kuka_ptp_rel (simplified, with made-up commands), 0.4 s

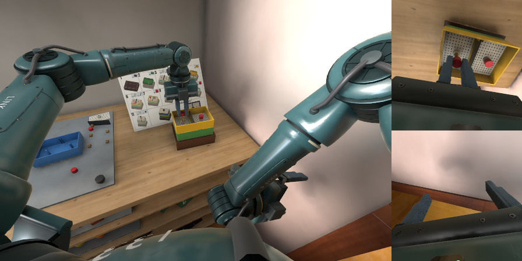R joints 109 -13 -139 118 -92 106 -101, 352 -170 93, 48 -82 -33, 38 -15 91, 110. L joints 98 31 -99 71 98 -88 70, 566 199 146, -1 0 -100, 52 -86 0, 17. Torso joints 352. Base. Camera 110 22 486, 72 19 -67, 26 -97 0

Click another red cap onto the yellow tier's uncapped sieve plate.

R: PTP_REL {A1 -0.23, A2 -0.10, A3 -0.17, A4 -0.16, A5 -0.10, A6 -0.07, A7 0.08}
L: PTP_REL {A1 -0.58, A2 0.17, A3 -1.71, A4 0.73, A5 0.12, A6 2.14, A7 0.34}
L: GRIP(0.1)
SET_torso({t1 1.5})
